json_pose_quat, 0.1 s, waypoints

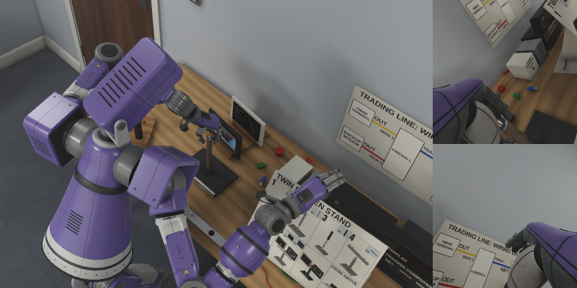R 354 -554 1147, 79 -22 -57, 47 -40 79, 96, tips 15 -12 123, 21 106 124, 4 106 125, -12 107 122. L 429 -102 983, -1 1 -100, -71 70 1, 27, tips 15 -26 124, 23 -68 126, 6 -68 125, -10 -40 66. Base. Camera -533 -695 2320, 55 32 -77, 54 -84 3
{"right": {"position": [0.354, -0.554, 1.147], "rotation": [0.328, 0.770, 0.440, 0.324], "gripper": 0.096, "thumb": [0.015, -0.012, 0.123], "index": [0.021, 0.106, 0.124], "middle": [0.004, 0.106, 0.125], "ring": [-0.012, 0.107, 0.122]}, "left": {"position": [0.429, -0.102, 0.983], "rotation": [0.003, 0.384, -0.923, -0.004], "gripper": 0.027, "thumb": [0.015, -0.026, 0.124], "index": [0.023, -0.068, 0.126], "middle": [0.006, -0.068, 0.125], "ring": [-0.010, -0.040, 0.066]}, "base": [0.000, 0.000, 0.000]}

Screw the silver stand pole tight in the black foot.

{"right": {"position": [0.353, -0.555, 1.147], "rotation": [0.330, 0.768, 0.443, 0.325], "ring": [-0.013, 0.107, 0.122]}, "left": {"position": [0.431, -0.104, 0.985], "rotation": [0.000, 0.684, -0.730, -0.002], "gripper": 0.019, "thumb": [0.015, -0.030, 0.125], "index": [0.024, -0.063, 0.126], "middle": [0.006, -0.063, 0.125]}}
